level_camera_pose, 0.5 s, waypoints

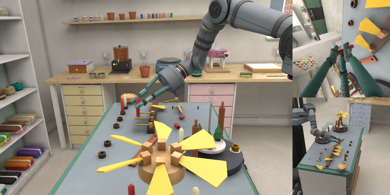R -47 305 794, -82 49 -30, 22 75 62, 20. Base. Camera 1256, -1 33 94, 100 4 0
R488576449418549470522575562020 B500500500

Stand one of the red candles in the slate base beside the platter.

R522574433431548446501576565000
